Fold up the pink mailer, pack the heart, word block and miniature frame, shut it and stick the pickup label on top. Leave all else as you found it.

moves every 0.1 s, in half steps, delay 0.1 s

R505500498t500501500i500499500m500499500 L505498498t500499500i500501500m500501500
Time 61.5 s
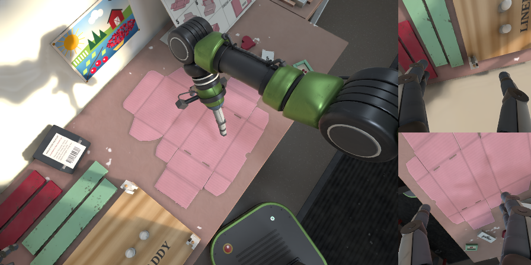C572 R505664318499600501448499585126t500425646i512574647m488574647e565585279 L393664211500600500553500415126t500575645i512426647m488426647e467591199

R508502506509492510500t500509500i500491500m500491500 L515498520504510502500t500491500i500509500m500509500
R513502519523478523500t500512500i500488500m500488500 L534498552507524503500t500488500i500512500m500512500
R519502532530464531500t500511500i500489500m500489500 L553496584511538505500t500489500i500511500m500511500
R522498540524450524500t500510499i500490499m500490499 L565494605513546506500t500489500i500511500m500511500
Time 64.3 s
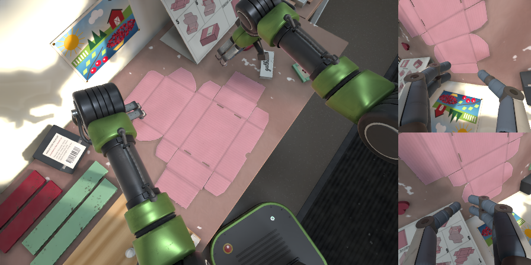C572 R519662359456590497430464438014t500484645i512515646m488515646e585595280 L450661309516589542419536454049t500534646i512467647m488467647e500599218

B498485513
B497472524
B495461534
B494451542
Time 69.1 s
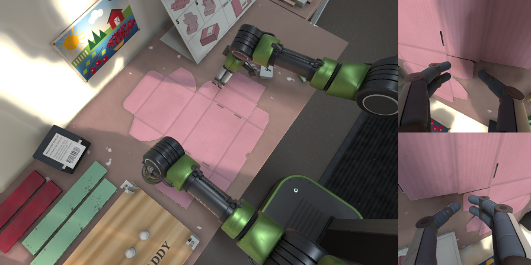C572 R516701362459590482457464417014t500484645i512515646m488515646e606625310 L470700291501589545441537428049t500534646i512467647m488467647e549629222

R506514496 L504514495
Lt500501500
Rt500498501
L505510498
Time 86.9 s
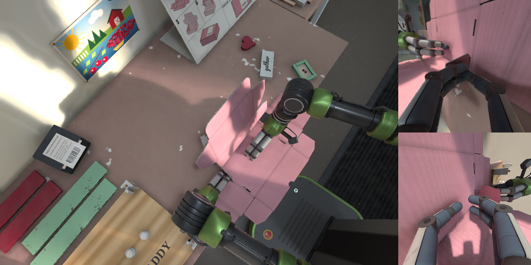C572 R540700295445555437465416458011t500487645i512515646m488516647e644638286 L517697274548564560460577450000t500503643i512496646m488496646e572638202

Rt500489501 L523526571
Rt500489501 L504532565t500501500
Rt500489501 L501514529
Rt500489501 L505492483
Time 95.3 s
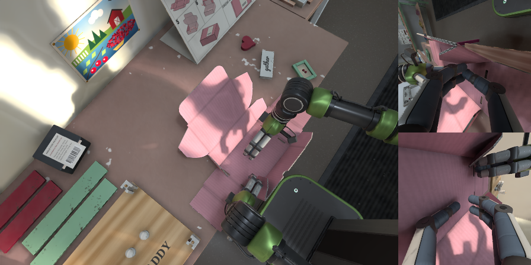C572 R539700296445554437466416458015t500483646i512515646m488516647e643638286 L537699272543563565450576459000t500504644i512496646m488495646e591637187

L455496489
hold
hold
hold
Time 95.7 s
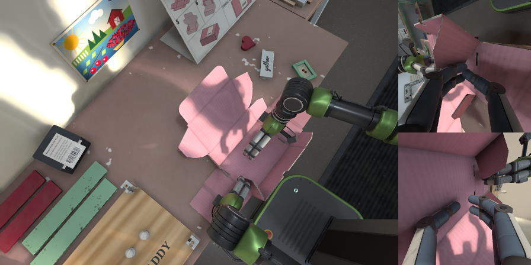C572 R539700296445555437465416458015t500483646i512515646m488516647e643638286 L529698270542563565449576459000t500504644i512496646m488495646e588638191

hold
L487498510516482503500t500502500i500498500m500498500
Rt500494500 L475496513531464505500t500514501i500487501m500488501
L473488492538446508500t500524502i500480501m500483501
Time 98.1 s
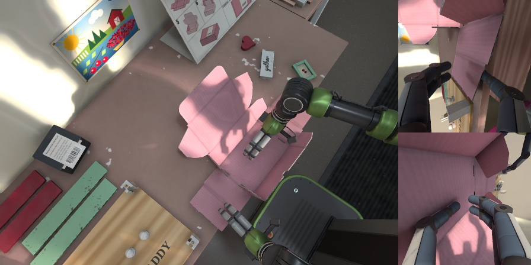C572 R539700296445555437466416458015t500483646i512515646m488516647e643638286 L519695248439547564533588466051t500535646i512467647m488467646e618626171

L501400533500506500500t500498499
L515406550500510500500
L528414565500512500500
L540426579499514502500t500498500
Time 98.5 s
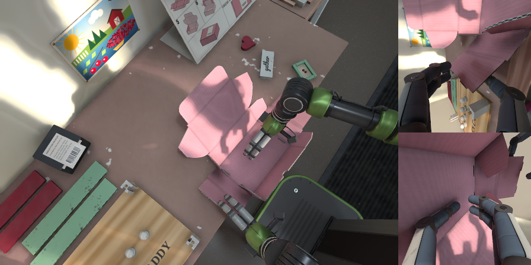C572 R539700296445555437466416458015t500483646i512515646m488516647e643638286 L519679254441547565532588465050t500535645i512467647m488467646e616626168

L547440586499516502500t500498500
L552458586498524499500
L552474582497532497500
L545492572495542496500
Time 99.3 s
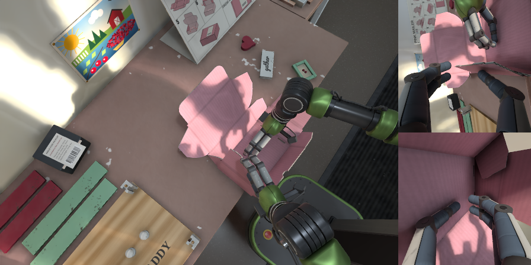C572 R539700296445555437466416458015t500483645i512515646m488516647e643638286 L533669278469552580519585451049t500533645i512467647m488467646e599632168

L514536539486540496500t500500501
Rt500492501 L505510509496508498500t500501501
L493482475508474501500t500502501
L482468446515446505500t500503501
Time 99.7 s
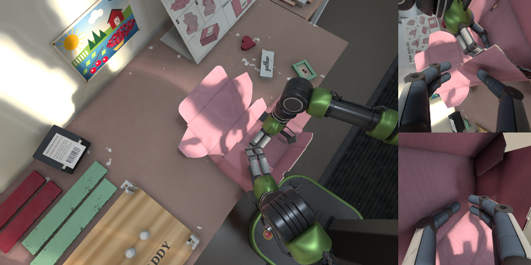C572 R539700296445555437465416458015t500484645i512515646m488516647e643638286 L535673282483556581511583445047t500532645i512467647m488467646e595635176

L470472428516432507500
Rt500492502 L454494410515432506500t500503500
L442518394510440507500
L438552383507454505500
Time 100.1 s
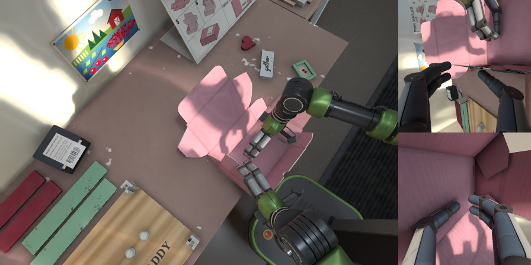C572 R539700296445555437466416458016t500483646i512515646m488516647e643638286 L528669270454549574526587458050t500534646i512467647m488467646e601630166

Rt500493501 L442574387503466503500
L460566417t500499500
hold
L493518482500496500500
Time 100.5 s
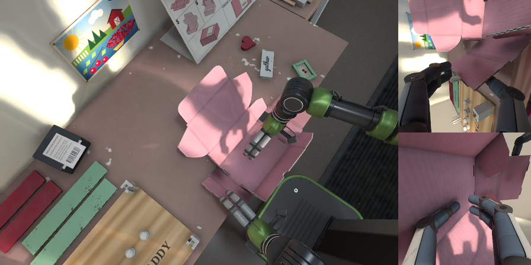C572 R539700296445554437466416458016t500483646i512515646m488516647e643638286 L519678254441547566531588465051t500535646i512467647m488467646e615626167

hold
hold
hold
R500488485t500504500i500495500m500495500 L530502472500496500500t500508500i500492500m500492500
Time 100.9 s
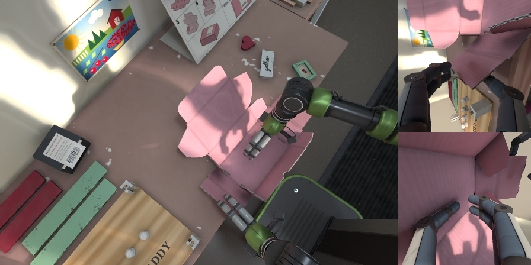C572 R539700296445554437466416458015t500483646i512515646m488516647e643638286 L518679253440547565532588466050t500534646i512467647m488467646e617626168

R494460478t500505500 L554502447497494501500t500516500i500483500m500484500
R500442476492498503500t500506500i500495500m500495500 L570500439495502502500t500521499i500478499m500479500
R512436483496496505500t500506500i500495500m500494500 L569496452489516504500t500516499i500483499
R531450489498492504500t500506500i500495500m500495500 L560494472484532506500
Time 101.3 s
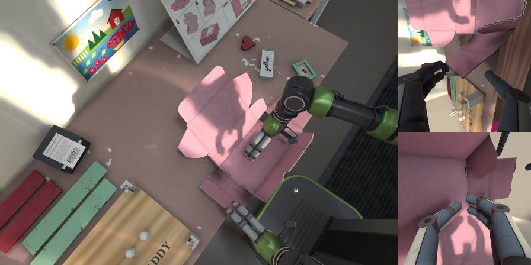C572 R539694293445553435466415460006t500488646i512511647m488511647e644638286 L526679246440548564532588464083t500551646i512451647m488451647e623621163

R541462496501488503500t500506500i500495500m500494500 L552494490479544508500i500496500m500496500
R551474503501486503500t500502499i500499499m500498499 L545492507475556511500
R559480506503486503500t500509496i500494497m500493497 L542492518473562512500
R568484508503486503500t500517491i500487494m500486494 L539492526472568514500
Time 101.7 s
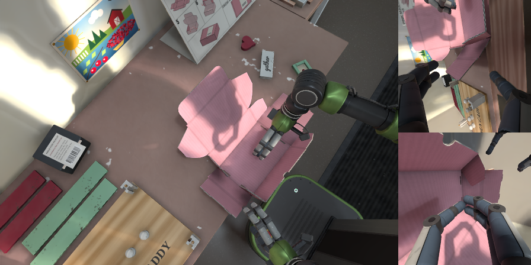C572 R545688293448552432470415457000t500493646i512506646m488506646e648638284 L535678245454553571516584448094t500556645i512444647m488445647e627617161

R572486510505484502500t500525485i500480491m500480490 L537492529471572516500
R577490510505484502500t500521487i500483492m500482491 L537494531471574516500
R577494510505484502500t500514492i500488495m500488494 L535494535471574516500
R578496510505484502500t500507496i500494497m500494497 L534496537473574517500
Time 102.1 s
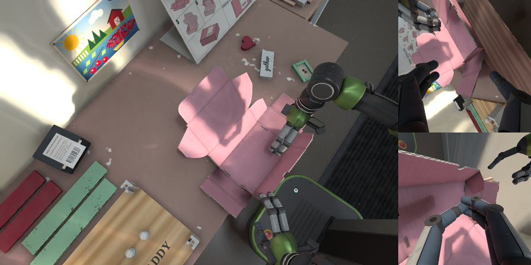C572 R557685295453553429475415453000t500499643i512502645m488502645e654638280 L541676250479562575485574435095t500556645i512444647m488445647e622619159

R578498510506484501500t500501499i500499499m500499499 L534496541473574517500
R578498512508486501500t500498501i500502501m500502501 L534498541474574519500
R578502510508486501500t500498500 L534502541474574519500
R577504510508486501500t500499500 L534506541475574522500
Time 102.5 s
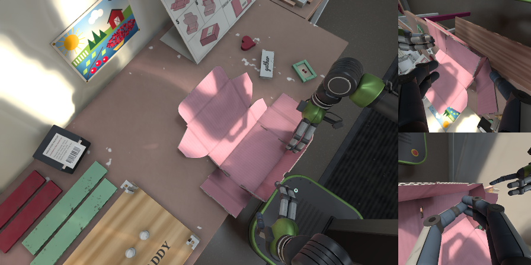C572 R569684297459555428480417448000t500496644i512504646m488504646e660637275 L546676256503573569451561438095t500556645i512444647m488445647e611624159

R575506509510484502500i500501500 L534510543475574522500
R570508509510486502500 L532518542474574524500
R568512510511486500500 L529526543474574524500
R563520510511486500500 L525536542476574524500
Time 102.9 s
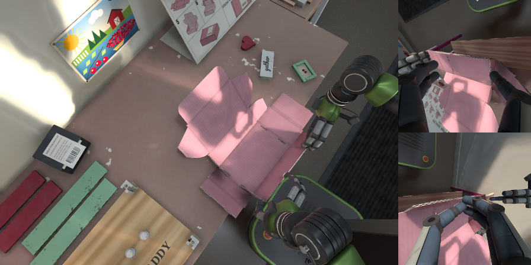C572 R581685298464559428486420442000t500495644i512504646m488504646e664635269 L552678263519583553422545457095t500556645i512444647m488445647e599629162

R558526512511486500500 L522544540476574524500
R551534514511486500500i500499500 L515552540476572524500
R543540517513486501500t500501500 L511558540475572526500
R534548522513488501500 L505562544475572526500
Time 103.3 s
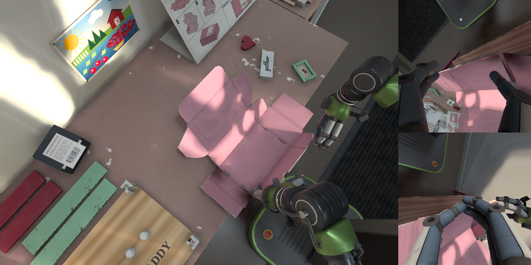C572 R590689301469563429491423436000t500495644i512504646m488504646e666634264 L555685269524592531405529488095t500556645i512444647m488445647e590634169

R524552526513488501500 L501564546475572526500
R513554530513488499500 L494564550475572526500
R506552531512490499500 L491562551478568525500
R503540523509492500500m500499500 L492544538485548520500
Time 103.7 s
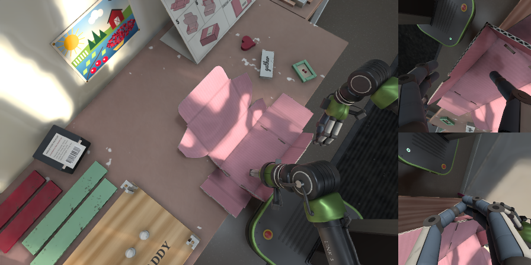C572 R593697305474568431495428431000t500496644i512504646m488504646e664634263 L554695276518598508404516524095t500556645i512444647m488445647e584637180

R501522513
L499510506498510505500
hold
hold
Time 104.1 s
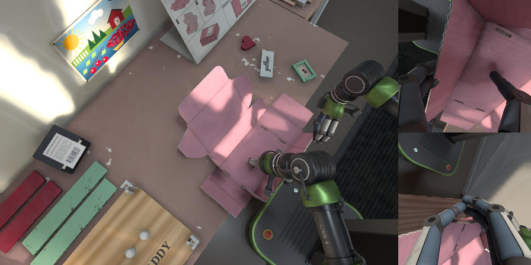C572 R593701308476569432497430429000t500496644i512504646m488504646e663635265 L553699280513599501409511539095t500556645i512444647m488445647e582638186

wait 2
Rt500501500i500499500m500499499
R503504497 L503502497
Rt500502500
R503504497
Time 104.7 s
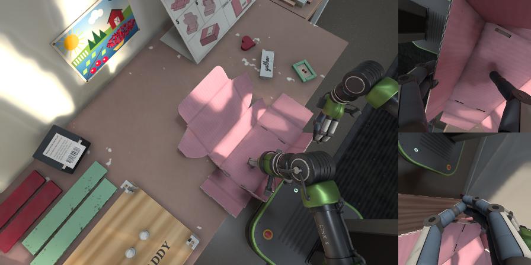C572 R593701308476570432497430429000t500496644i512504646m488504646e663635265 L553700280512599501409511539095t500556645i512444647m488445647e582638186

hold
Rt500501499
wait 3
Rt500501500 L501514498
L500526500
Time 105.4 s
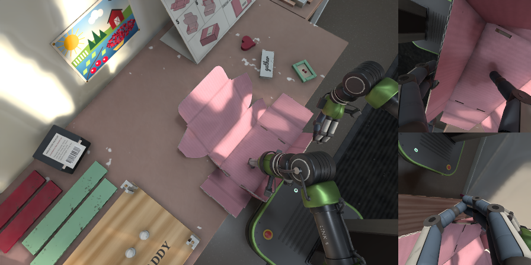C572 R594701308476570432497430429000t500496644i512504646m488504646e663635265 L553700280512599501409511539095t500556645i512444647m488445647e582638186

R503502497 L500530500
L501526498
R503502497
R499502502500502500500 Lt500503501
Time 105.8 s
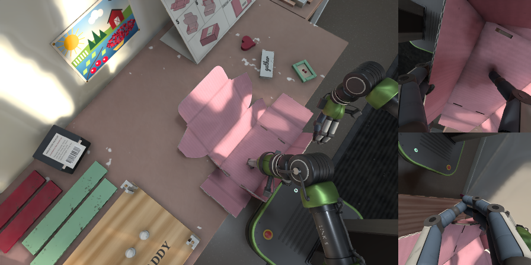C572 R594701307476570433497430429000t500496644i512504646m488504646e663634264 L552702280511599502408509539093t500555645i512444647m488445647e582638186

R474502524499512502500 L503520497
R449502546498522504500 L503520497496502494500
R433496549499534508500 Lt500504501
R427488536498540510500 Lt500505501
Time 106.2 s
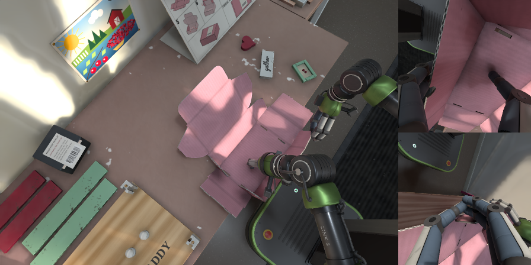C572 R589701311470569434493430429000t500496644i512504646m488504646e661635267 L552702280509600502408507539092t500554645i512444647m488445647e582638186

R426482509496546509500
R425478487491548505500 Lt500506500
R420480467490548502500
R421484457489546500500
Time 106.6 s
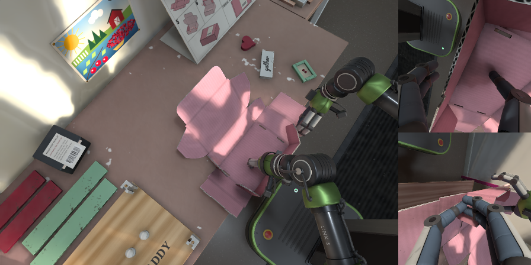C572 R577698313452566442479427435000t500496645i512504646m488503646e660636270 L552702280508600502408507539094t500555646i512444647m488445647e582638186

R433494444490532498500 Lt500505500
R452506435493518497500
R477520429495508496500 Lt500505500
R497528433
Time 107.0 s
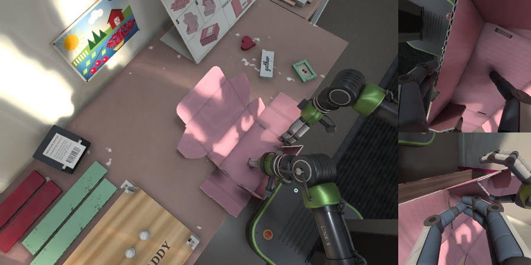C572 R566697305443564448467424443000t500496645i512503646m488504646e663636272 L552702280508600502408507539094t500556646i512444647m488445647e582638186

R500514470
R497494516499500502500
R497482556501500503500 Lt500506499
R499478578503500503500
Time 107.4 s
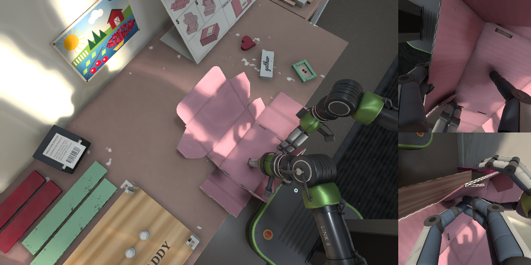C572 R566699301443564448467424444000t500496645i512504646m488504646e666635273 L552702280508600502408507539095t500556646i512444647m488444647e582638186

R492464588
R483450593
R498442595
R524446596499500497500
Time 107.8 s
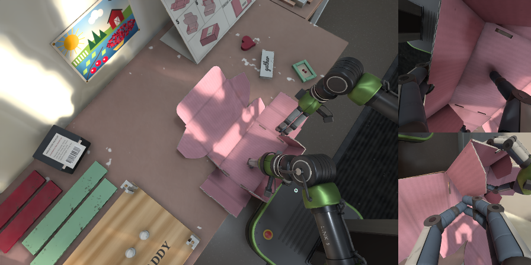C572 R564692315442563449468424443000t500496645i512504646m488504646e659637274 L552702280509600502408507539095t500556645i512444647m488444647e582638186

R555454594 Lt500506500
R571462588497500497500
R560476561
R536488533
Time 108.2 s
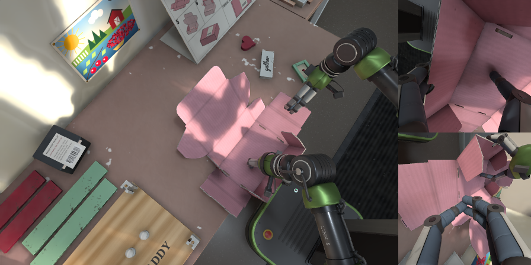C572 R572685330443563448467424444000t500496645i512504646m488504646e652638278 L552702280509600502408507539095t500556645i512444647m488444647e582638186

R515498511
hold
hold
hold
R482498512481516494500t500495502i500505502m500505502 L508496492
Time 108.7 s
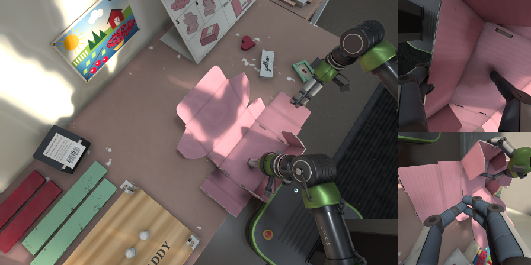C572 R575684333443564448466424444000t500496645i512504646m488504646e651638278 L552702280509600502408507539095t500556645i512444647m488444647e582638186

R464494523462532488500t500469508i500529507m500531508 L511476490497502492500
R447490536447544481500t500445506i500549506m500549506 L512464503497510497500
R445488537442550479500t500438499i500555501m500555501 L507460518499516502500t500498500
R443488536440550478500t500454493i500544495m500543495 L499474528500514504500t500496500
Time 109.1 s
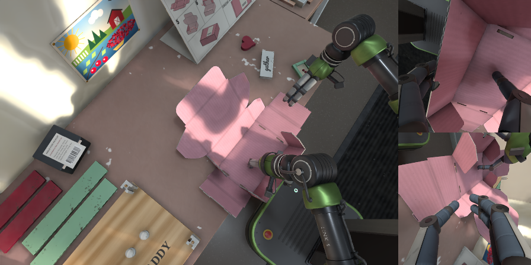C572 R570683336439558446456419462039t500471652i512526653m488527653e646638285 L553700279511599501409509541100t500562645i512444647m488444647e582638185

R443490536439552480500i500529493m500529493 L485488529t500495500
R441492535439550480500 L475496528
R440494537439552480500t500497499 L470500528
R438498536441552481500 L467500529
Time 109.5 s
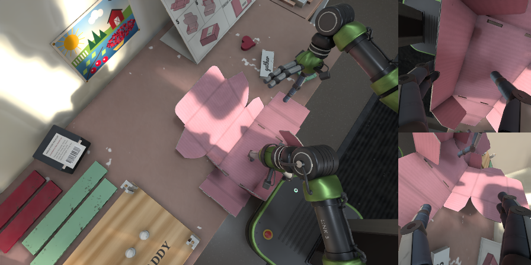C572 R560681342430547447441419506126t500426646i512571648m488571648e638637298 L551696284509600500412508546096t500557645i512444647m488444647e581638189

R436500535441552481500 L469502526500498500500
R437502534439550480500 L479502519
R439500534437550479500
R442496533436548476500 L497502501
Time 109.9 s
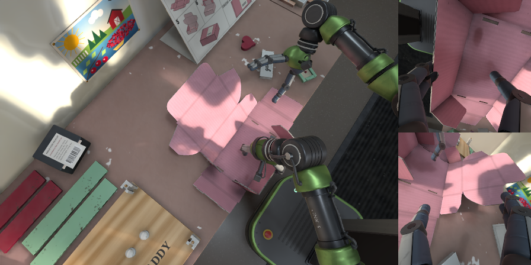C572 R549680349420539454441435548126t500425645i512573647m488573647e632634308 L546696289509600500411508546095t500557645i512444647m488444647e580638195

R444492532437544475500
R449486532435540474500
R456482531437536475500
R471484522453526482500
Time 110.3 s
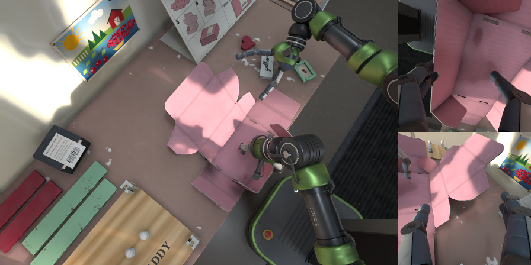C572 R539679355414535462451467580126t500425646i512573647m488573647e626630317 L545696289509600500411508545095t500557645i512444647m488444647e580638195

R486490511474514489500
R497496501
hold
hold
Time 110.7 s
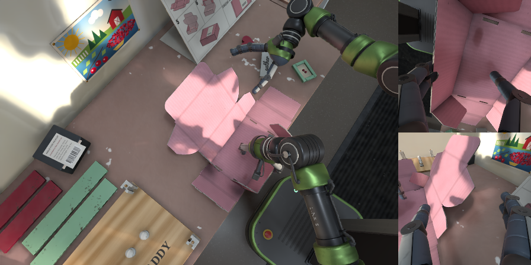C572 R535677358413535464458488590126t500425646i512573647m488573647e623627322 L545696289509600500411508545095t500557645i512444647m488444647e580638195

hold
R480514465498494499500 L499518488500486496500
R461526435496490500500 L495534482499474493500
R451526422496490500500 L495546482500470491500
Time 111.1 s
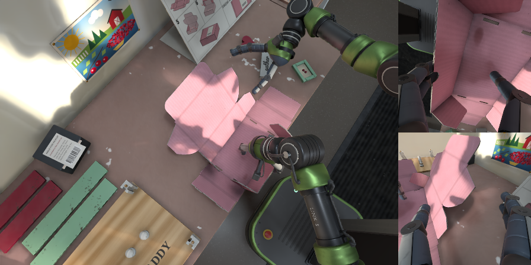C572 R535678357414535464458488590126t500425646i512573647m488573647e622627322 L545696289509600500411508544095t500557645i512444647m488444647e580638195

R459516430 L497546492502474490500
R487504444502496505500 L498532499507478490500
R516498454506496511500 L502518501509480489500
R537496461508494517500 L504516502508480486500
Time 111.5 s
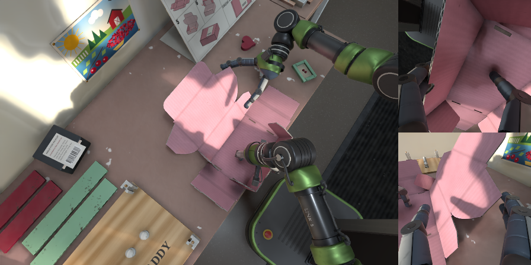C572 R528681346415534459454490588126t500425646i512573647m488573647e620628319 L544702288514599504405512530094t500555645i512444647m488444647e580638196

R544496465509494519500 L504514502507480484500t500502501
R547496464509494519500 L502514501508480482500m500501500
R547496464509496519500 L502514501508478482500
R547496462509496519500 L502514501509478480500
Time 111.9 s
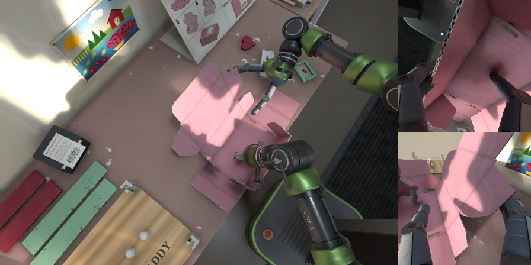C572 R534680340413527458452481586126t500425646i512574646m488573647e626632312 L544701289517598512403514520094t500555645i512444647m488444647e580638195

R547496462509494519500 L504514502509480480500t500503501
R547496462509494519500 L504514500509480480500t500504501
R547496464509494519500 L504514500509480480500
R547496464509496519500 L504516502510480478500
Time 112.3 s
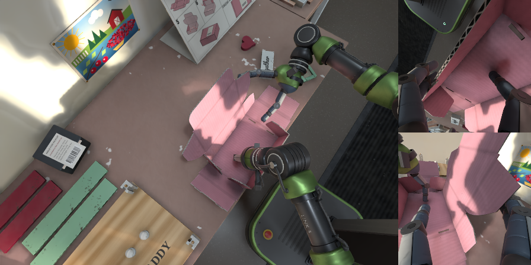C572 R542679334412520457453471583126t500425646i512575646m488573647e632635305 L544700290521596521402519510094t500555646i512444647m488444647e581638194

R544496465508496521500 L504516502508480477500t500504500
R535504474503496523500 L504518500506486481500
R523514486499496528500i500499501 L505520498502492486500
R512522497495496531500
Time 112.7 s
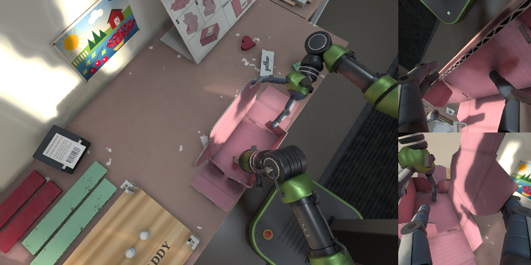C572 R549679329411512456455462581126t500425646i512575646m488573647e638637298 L544699291525592529403525501094t500556646i512444647m488444647e581638193

R509524500493496530500 L506520496496500489500
R506518501495498522500i500498501 L507510494491508496500t500504500
R505510498 L508498491484518502500
Rt500496498i500499500 L509486489479526508500
